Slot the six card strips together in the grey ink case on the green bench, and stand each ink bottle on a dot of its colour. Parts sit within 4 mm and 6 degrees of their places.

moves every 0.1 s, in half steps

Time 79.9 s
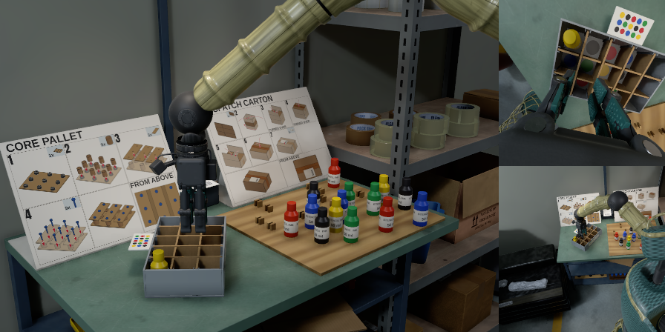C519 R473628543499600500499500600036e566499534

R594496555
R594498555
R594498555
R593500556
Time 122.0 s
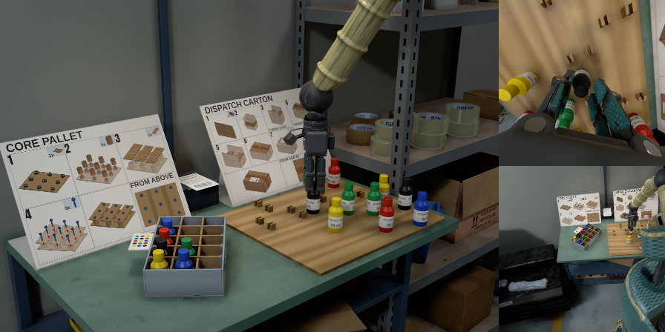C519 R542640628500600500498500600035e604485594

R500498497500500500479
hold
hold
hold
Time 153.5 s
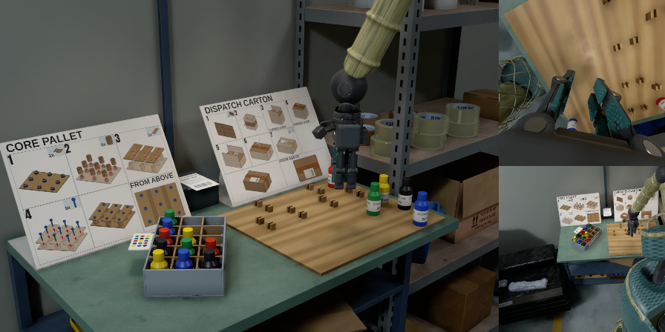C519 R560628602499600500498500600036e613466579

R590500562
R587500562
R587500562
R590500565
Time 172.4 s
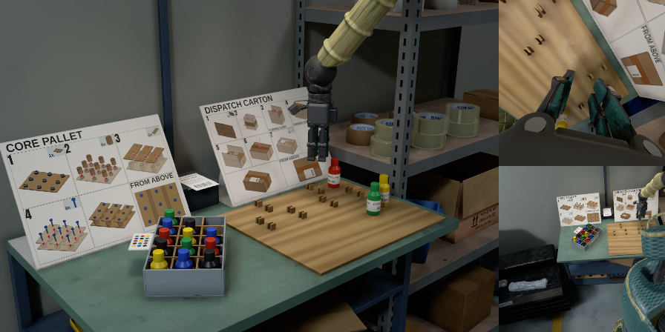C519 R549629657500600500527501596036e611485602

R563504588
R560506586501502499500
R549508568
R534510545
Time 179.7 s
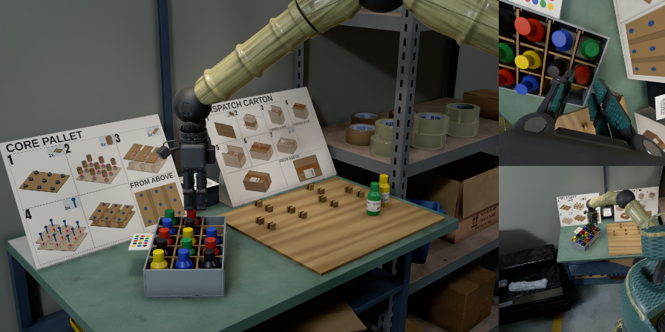C519 R469632584499600502499498600036e565511557

R579464530
R596478535
R606488538
R606492538
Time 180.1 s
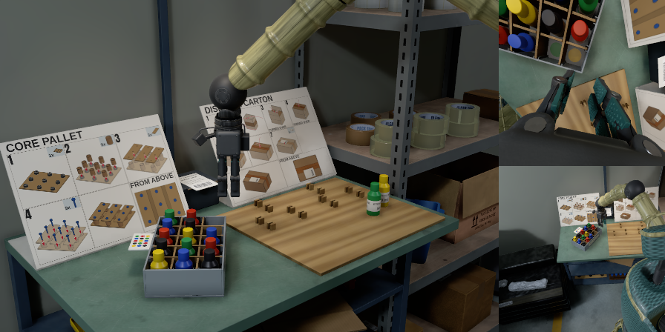C519 R490628592499600502499498600036e575494562

R608494540
R606498539
R606500539499500499500
R608500540
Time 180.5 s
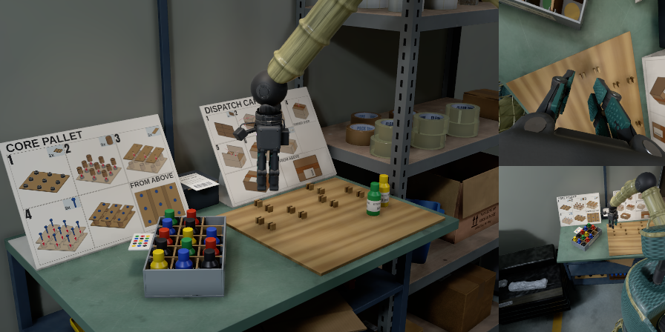C519 R513628600498600501498499600036e587483570

R606498538
R606500539500500497500
R605500537
R605500537
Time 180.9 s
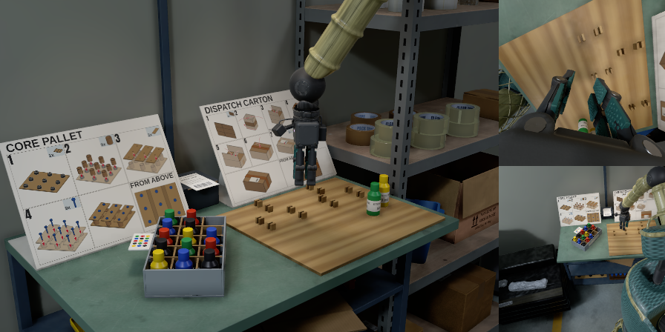C519 R536628609499600501498499600036e600475578

R606500538499500499500
R608500537
R606500538
R606502538
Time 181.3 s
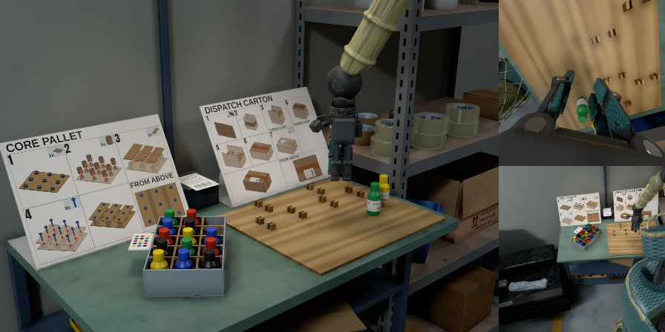C519 R560629617499600500498500600036e614469586

R605504537500500497500
R603506536
R582508530
R557512521
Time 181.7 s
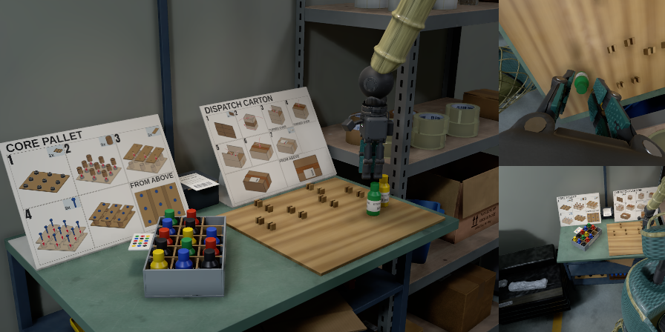C519 R580630624499600500498500600036e626467593

R529508510
hold
hold
hold
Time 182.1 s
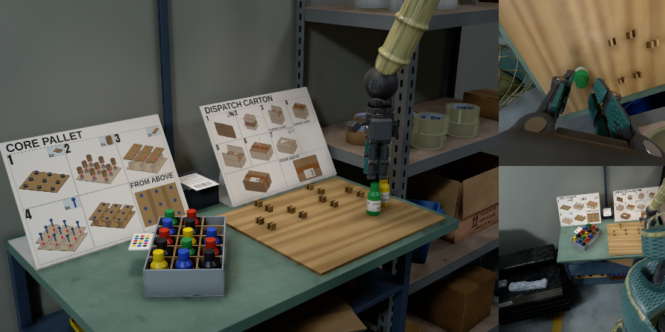C519 R582631625500600500498500600036e627467594

hold
R501518499
R501538499
R501544499
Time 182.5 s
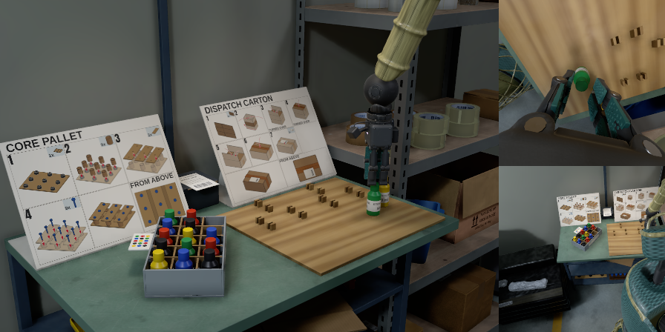C519 R582637625500600500498500600036e625470596

R500538500
R501520499
hold
hold
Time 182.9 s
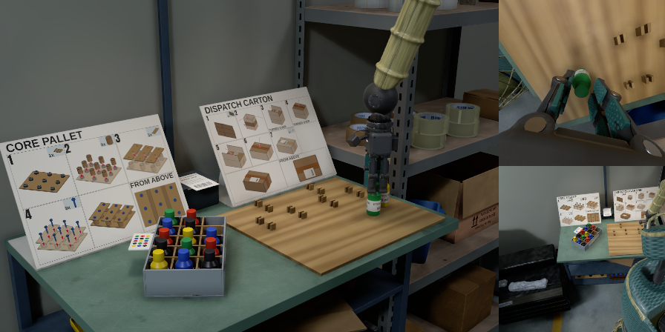C519 R582640625500600500498500600036e622473597

R499498499500500500479
hold
hold
hold
R501496499
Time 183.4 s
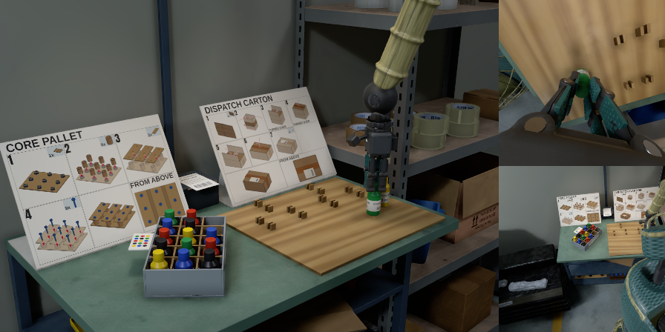C519 R582640625500600500498500600020e622473597

R500478497
R496456499
R480446489
R461448477
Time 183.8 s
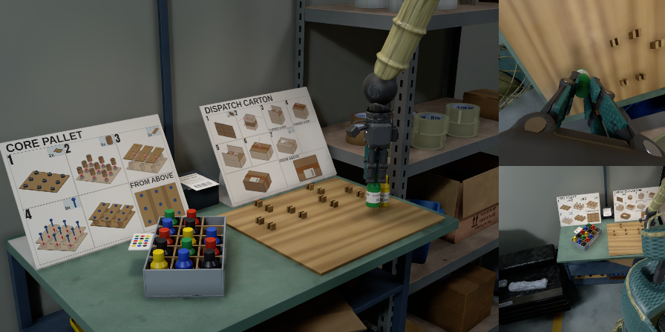C519 R580633624500600500498500600020e625468594

R435458464
R413470455
R405480450
R403484448
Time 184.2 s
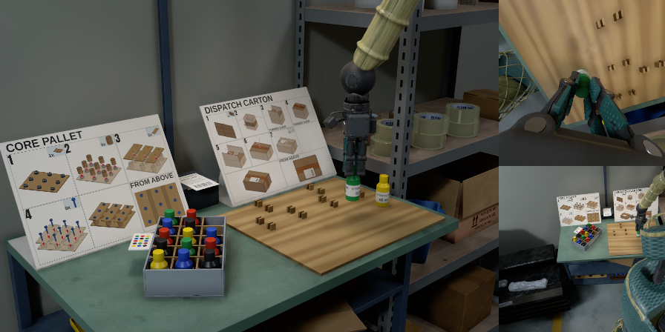C519 R563626615501600500498500600020e617466584

R403488448
R403490448
R403494448
R403494448
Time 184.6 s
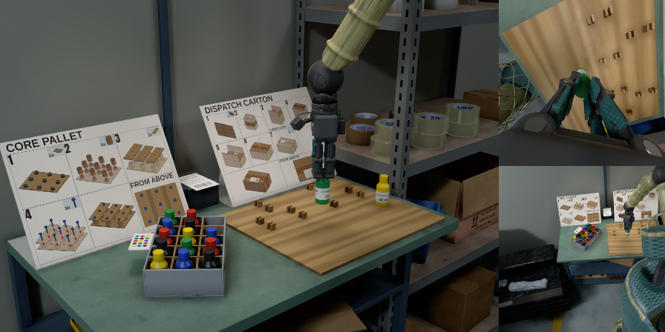C519 R542624604501600500498500600020e606469575

R405494450
R403492451
R403494448
R403494448
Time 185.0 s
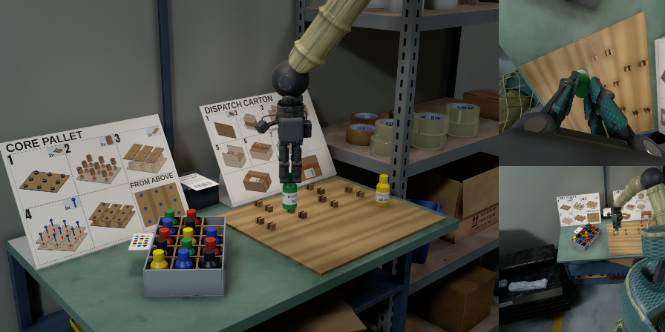C519 R521622593501600500498500600020e594474567

R405494450
R403494448
R405496450
R405496450
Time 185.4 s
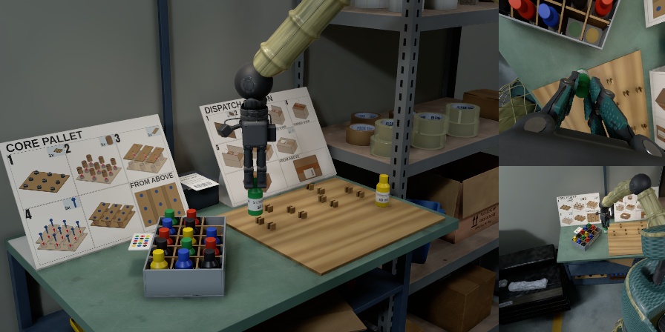C519 R500621582501600500498500600020e583482558

R405498450
R406500451
R425504460
R451508474
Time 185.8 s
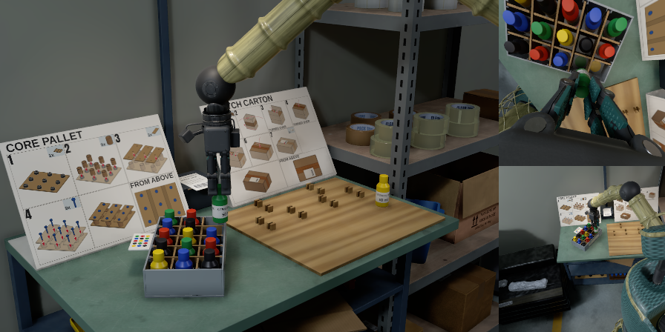C519 R481621572501600500498500600020e573492551

R477504487
hold
R500498500499500501500
hold
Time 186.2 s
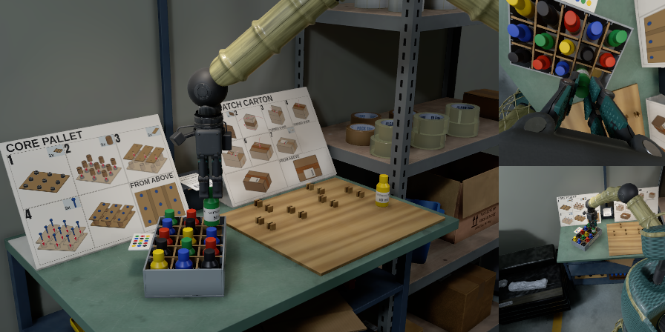C519 R477622570500600500499500600020e572494551

R501502499
R504514498
R504530498501500501500
R503550500
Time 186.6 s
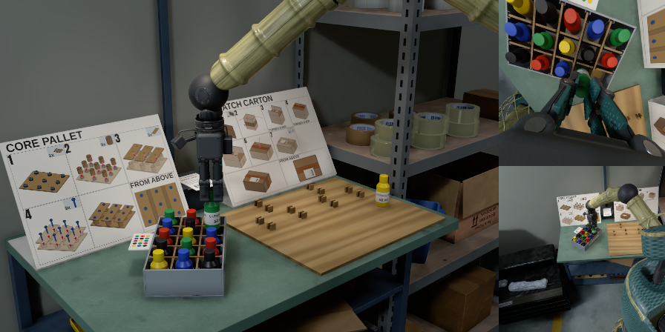C519 R478625570500600500499500600020e571495551

R503562500
R500560500
R500550500
R501534499
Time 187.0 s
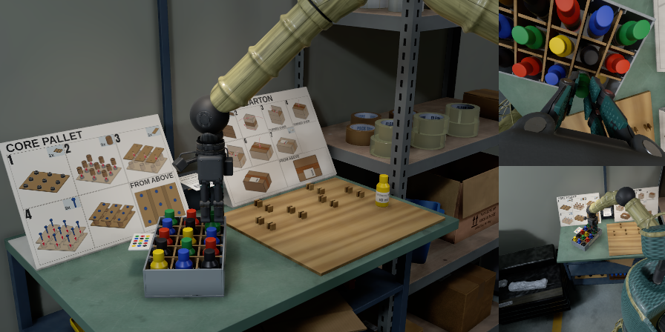C519 R478638570500600500499500600020e567503552

R501524499500500500516
R501512499
hold
hold
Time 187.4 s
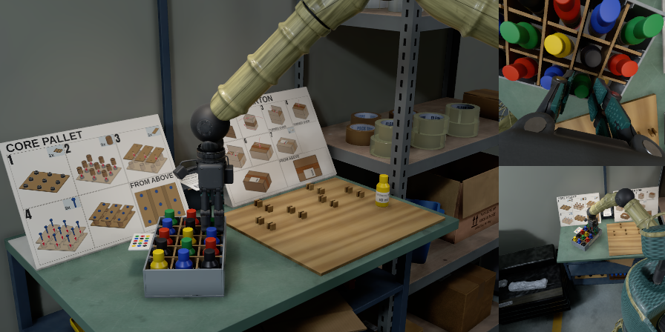C519 R478641570500600500499500600036e566505552

R500498500
hold
hold
hold
R500476500
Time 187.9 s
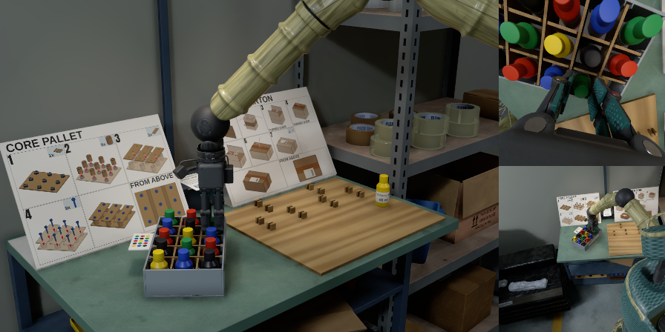C519 R478641570500600500499500600036e566505552

R504456501
R522446512
R546452527
R568464544
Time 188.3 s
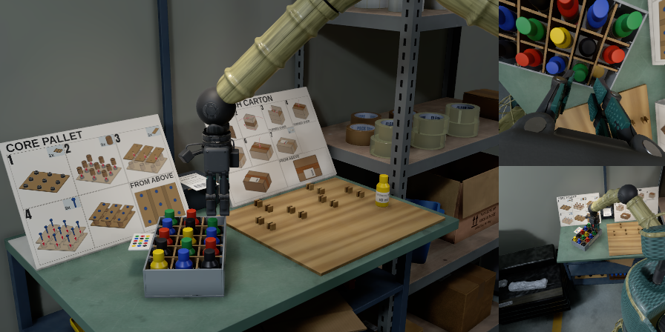C519 R483631573499600500498500600036e572496553

R584478553
R591488557500500500500
R594492557
R594496557
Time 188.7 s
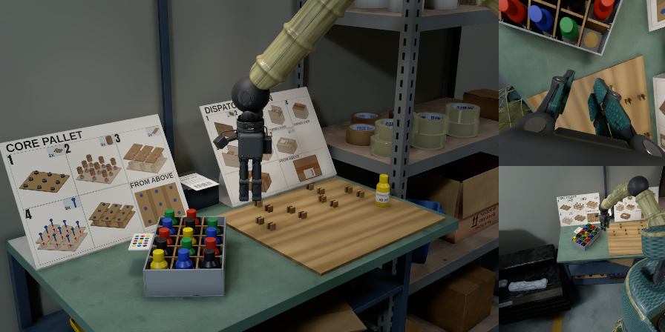C519 R502628585499600500499500600036e582484562

R594496557
R594498557
R593500559
R594500557
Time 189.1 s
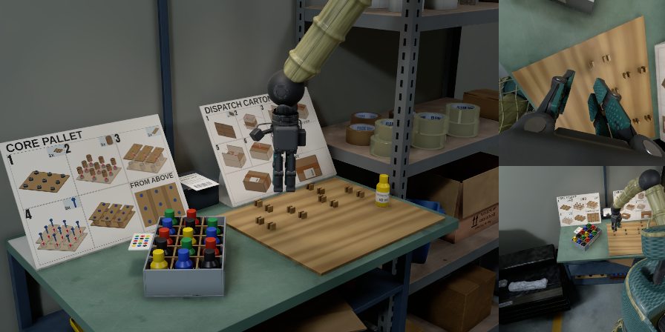C519 R523628598499600500498500600036e594477572

R596500559
R594500557
R594500557
R594500557
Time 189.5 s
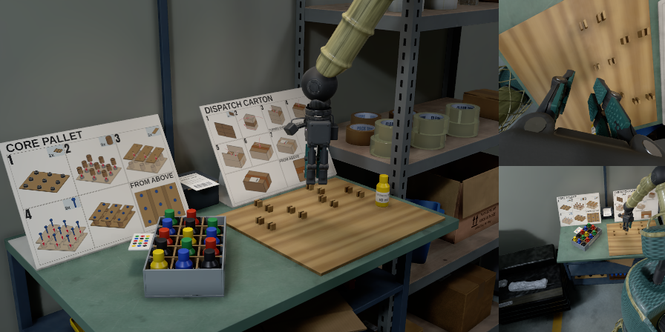C519 R543628610499600500498500600036e606472582

R593500559
R594500557
R593500556
R593500556
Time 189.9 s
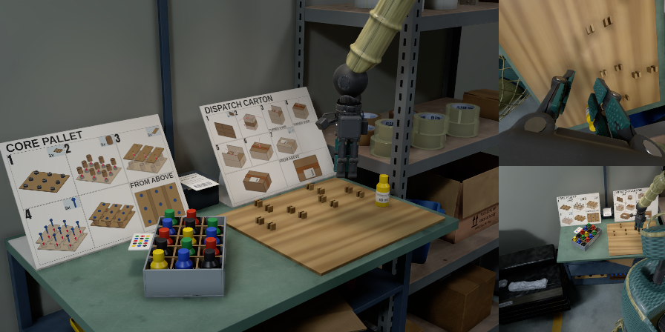C519 R564628623499600500498500600036e620469591

R594502557
R591504557
R591506555
R571508544
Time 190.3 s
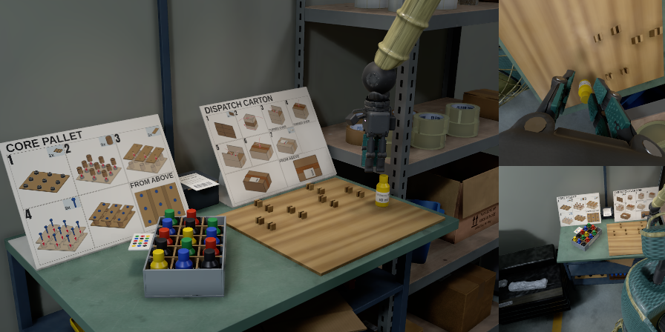C519 R584630636499600500498500600036e634469600

R549510529
R523506513
R506502503
hold
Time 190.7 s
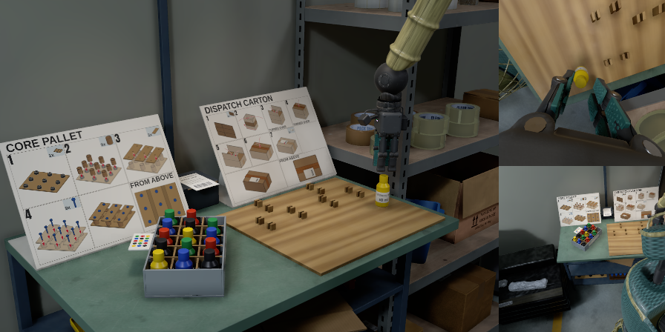C519 R591631640499600500498500600036e638469603

hold
R500518497
R501536496500500497500
R500544497
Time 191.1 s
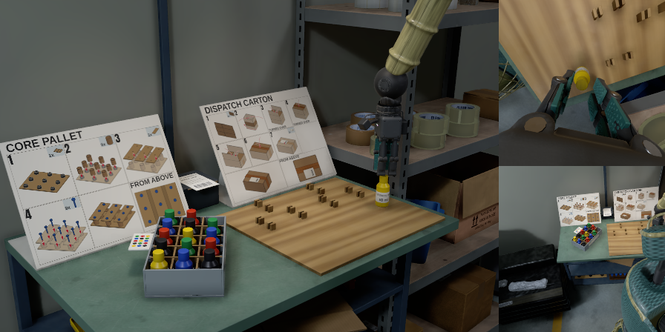C519 R591635639500600500498500600036e635472604

R499538499
R501522499
hold
hold
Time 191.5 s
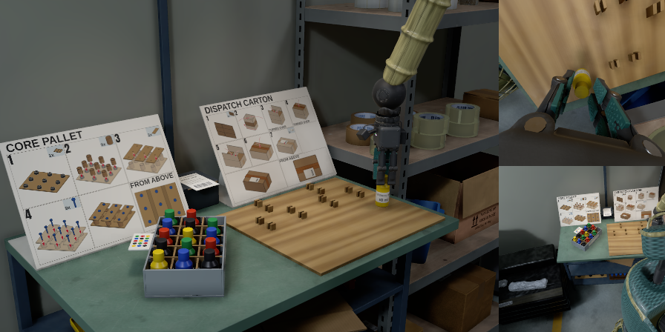C519 R591641639501600500498500600036e632475606

R499498499501500501479
hold
R500498500
hold
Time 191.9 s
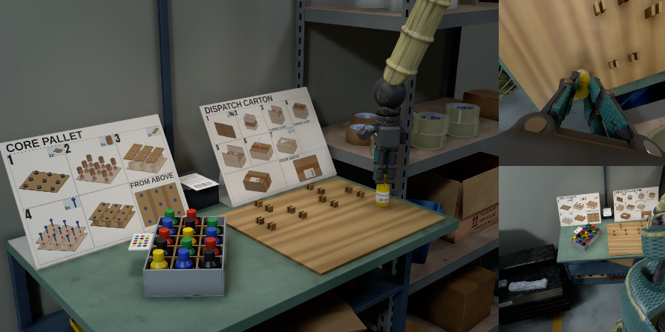C519 R591641639500600500498500600019e632475606

R501496499
R499478499
R497456497
R483446489
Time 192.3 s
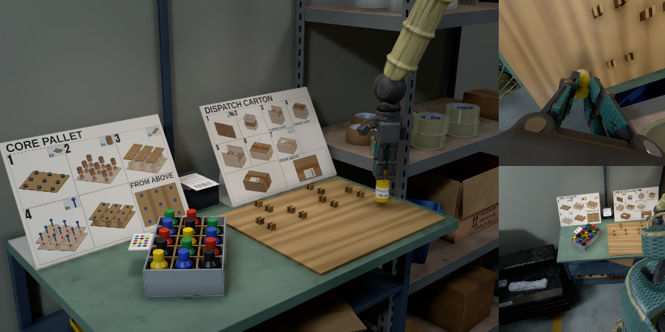C519 R591636640500600500498500600019e634472604

R464446480
R435456467
R414470458
R405480453
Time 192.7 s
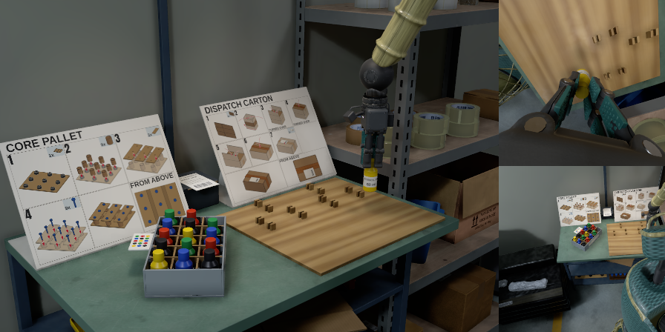C519 R578627633500600501498499600019e629467596

R403486451
R405488450499500501500
R405490453
R405492453
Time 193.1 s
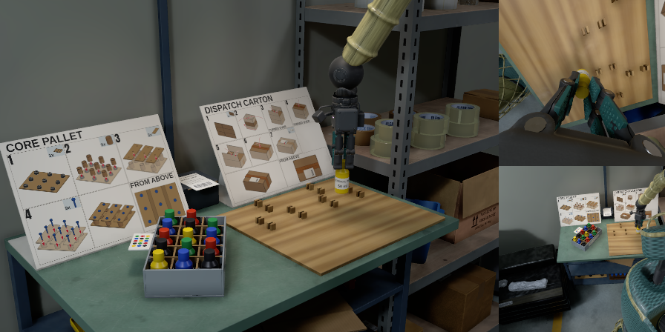C519 R557624623500600500498500600019e617469588

R405494453
R403494451
R405494450
R403494451
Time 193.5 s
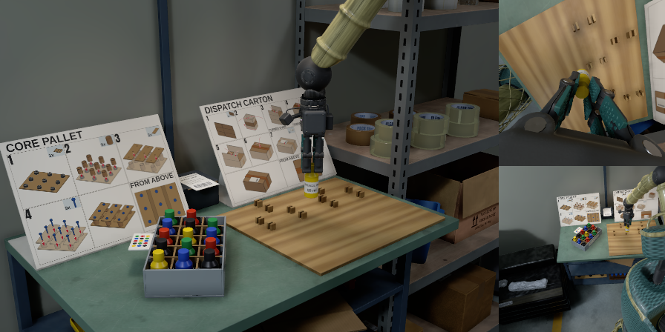C519 R536623612500600500499500600019e604473580

R405494453
R405494453
R405494450
R403494451
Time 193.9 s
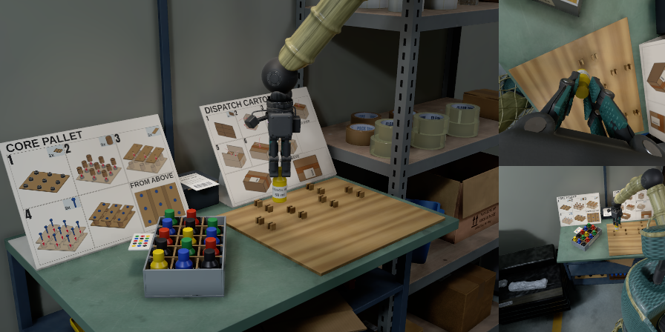C519 R515622602501600500499500600019e593478572

R405494453
R405496453
R405496453
R406498451
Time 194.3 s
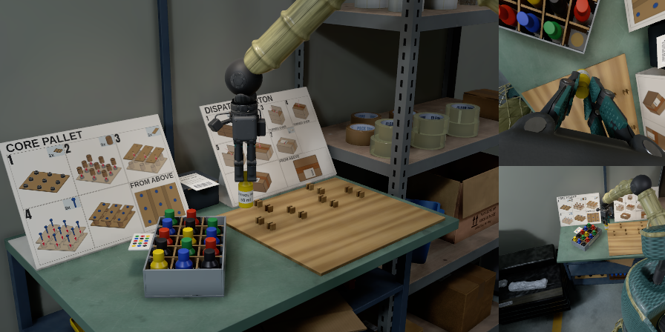C519 R494620592501600500499500600019e582487564

R409500454
R428506463
R449508472
R475504488
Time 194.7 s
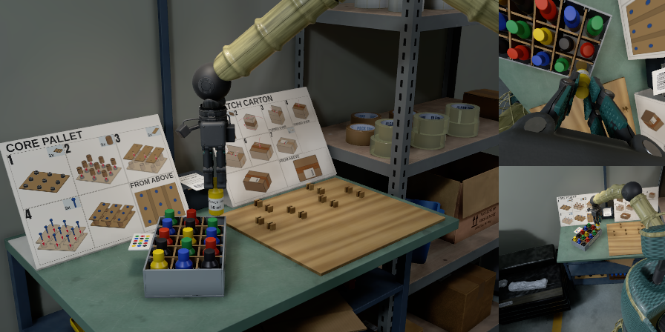C519 R478622584501600500499500600019e573496558

R494500497
hold
hold
R503514500
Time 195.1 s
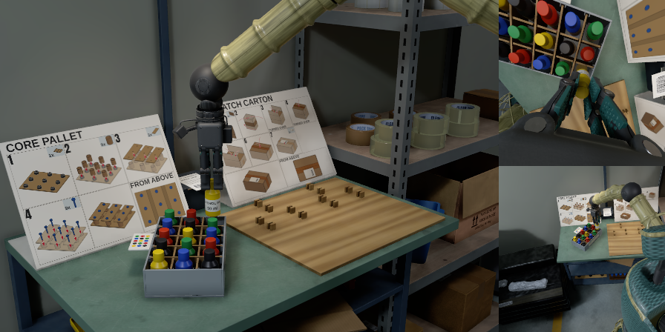C519 R477622583500600500499500600019e573497558

R504532498499500501500
R503550500
R503560500
R501562499
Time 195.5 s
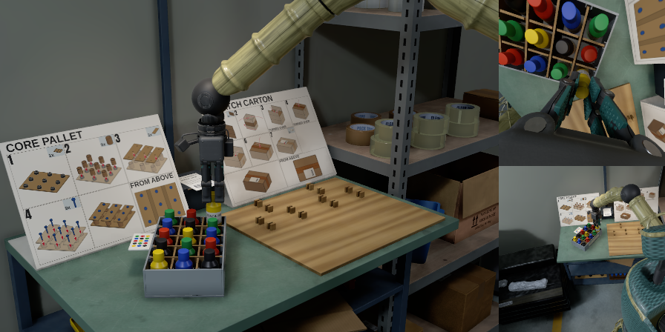C519 R478632583499600499499501600019e570502560

R501550499501500501500
R500536500
R501524499500500500516
R501512499
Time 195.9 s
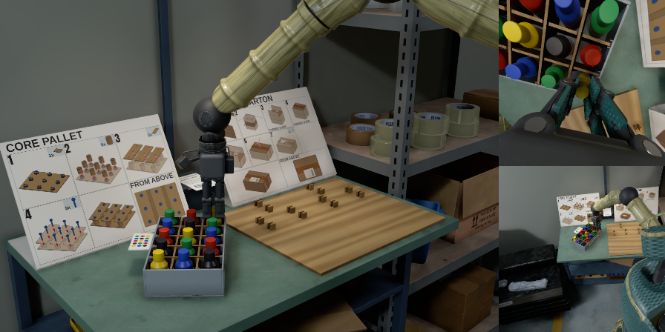C519 R478641583499600500499500600022e568507560

hold
R500498500
hold
hold
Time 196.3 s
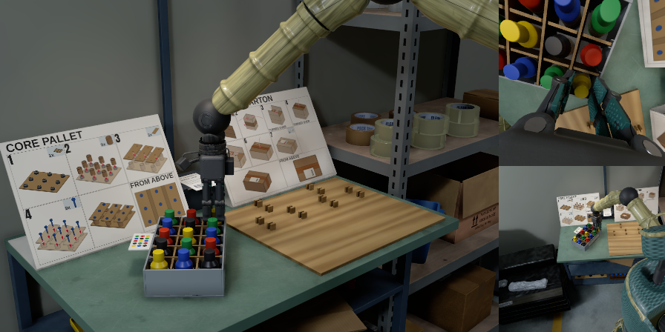C519 R478641583499600500499500600035e568507560

hold
R500482500
R499460499
R495434493
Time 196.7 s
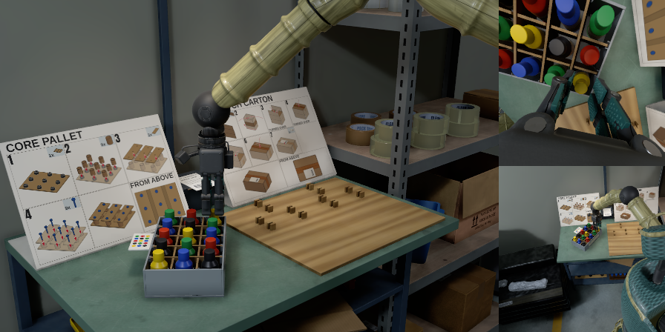C519 R478635583499600500499500600035e569505560

R488418486500500500540
R474414476500500500540
R462422465500500500540
R453428459501500499521
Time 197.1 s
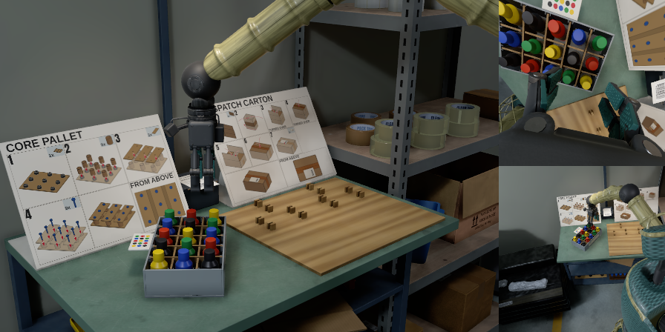C519 R471617577499600500499500600078e571497555

R449432455
R447438451
R449444452499500499500
R459462462
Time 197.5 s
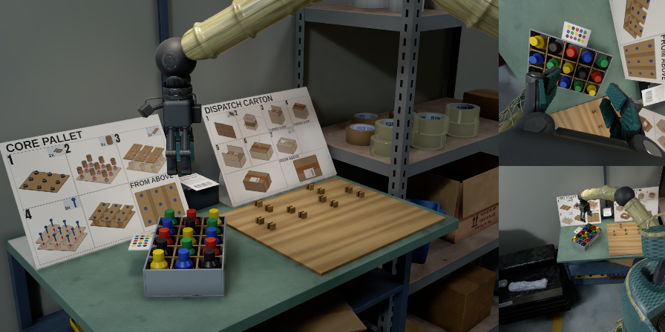C519 R460604567500600500499500600080e568499548

R471480473
R485494486
R496496496
hold
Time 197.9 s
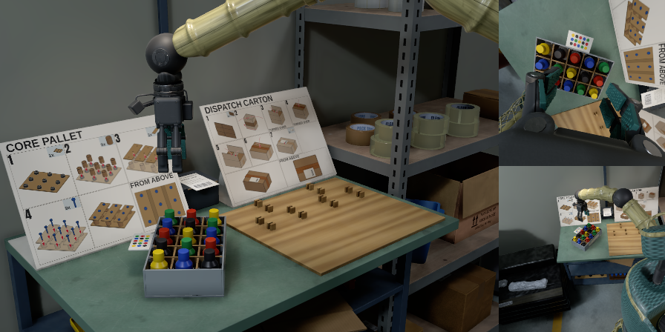C519 R457603565500600500499500600080e567501546

hold
hold
hold
hold
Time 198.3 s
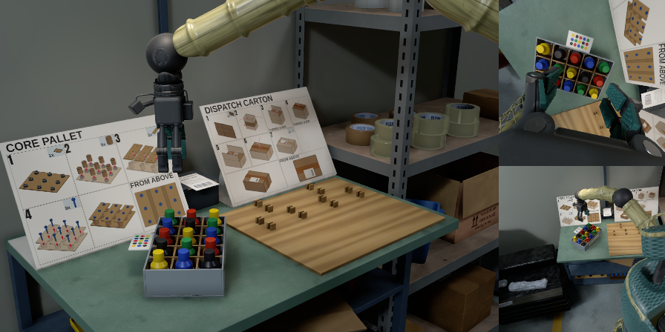C519 R457603565500600500499500600080e567501546

hold
hold
hold
hold
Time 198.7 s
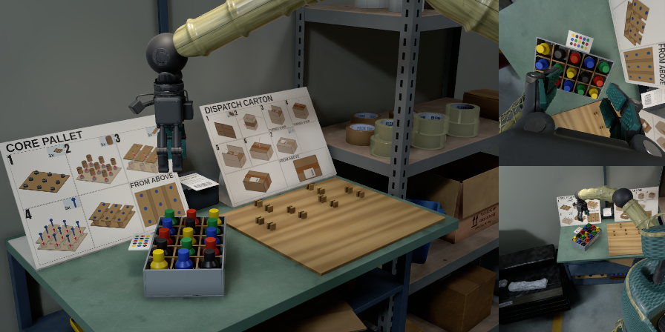C519 R457603565500600500499500600080e567501546

done
